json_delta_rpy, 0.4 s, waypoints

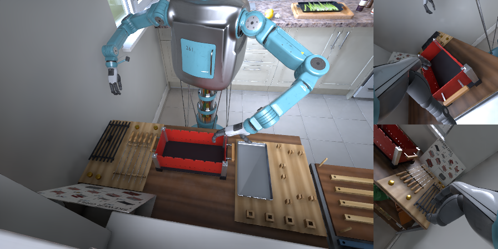R 378 -401 237, 0 0 -100, 91 42 0, 26, tips 15 26 124, 22 68 126, 4 67 126. L 407 319 203, 2 0 -100, -35 94 -1, 96, tips 14 33 110, 21 -126 110, 4 -125 112. Base. Camera 908 430 921, -53 -37 -76, -49 87 -8

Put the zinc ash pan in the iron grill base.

{"right": {"position": {"x": 0.1, "y": 0.0, "z": 0.0}, "thumb": {"thumb_x": -0.1, "thumb_y": -0.1, "thumb_z": 0.0}, "index": {"index_x": 0.0, "index_y": -0.1, "index_z": 0.0}, "middle": {"middle_x": 0.0, "middle_y": -0.1, "middle_z": 0.0}}, "left": {"position": {"x": -0.1, "y": 3.6, "z": 0.0}, "thumb": {"thumb_x": 0.5, "thumb_y": -4.4, "thumb_z": 3.1}, "index": {"index_x": 0.0, "index_y": 2.7, "index_z": 2.7}, "middle": {"middle_x": 0.0, "middle_y": 2.1, "middle_z": 3.0}}, "base": {"forward": -0.2, "left": 0.0, "turn_left": 0.0}}
